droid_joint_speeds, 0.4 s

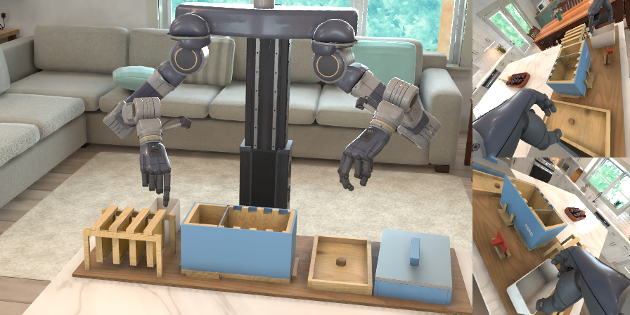R joints 87 45 -96 121 46 -70 3, 407 -204 123, 0 1 -100, 89 46 0, 52, tips 15 1 125, 15 92 126, 6 44 74, -10 40 66, -22 39 60. L joints 76 59 -65 102 80 -85 -29, 449 296 215, 0 0 -100, -71 70 0, 32, tips 15 -23 124, 24 -70 125, 7 -71 125, -10 -40 66, -22 -39 60. Torso joints 733. Base. Camera 2058 288 792, -94 -17 -31, -18 98 1

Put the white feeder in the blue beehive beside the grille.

[0.04, -0.03, -0.07, -0.03, -0.04, 0.05, -0.03, 0.46, 0.000, 0.000, 0.000, 0.000, 0.000, 0.000, 0.000, 0.000, 0.000, 0.000, 0.000, 0.000, 0.000, 0.000, 0.000, 0.00, 0.00, 0.00, 0.00, 0.00, 0.00, 0.00, 0.66, 0.000, 0.000, 0.000, 0.000, 0.000, 0.000, 0.000, 0.000, 0.000, 0.000, 0.000, 0.000, 0.000, 0.000, 0.000, 0.000, 0.000, 0.000, 0.000]
